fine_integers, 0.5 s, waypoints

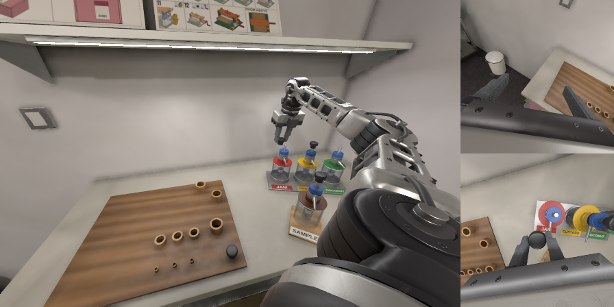R 346 -660 1109, 16 -10 -98, -56 -83 -1, 33. L 450 247 1169, 82 -17 -54, -20 -98 1, 110. Base. Head -48 29. Camera 101 -67 1367, 59 -65 -48, -74 -67 0
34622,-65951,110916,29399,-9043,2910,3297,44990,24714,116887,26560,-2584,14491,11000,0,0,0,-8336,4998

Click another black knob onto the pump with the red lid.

34530,-72027,110166,29305,-9007,2937,2299,45002,24720,116860,26566,-2580,14483,11000,11,-6,4,-8333,4998
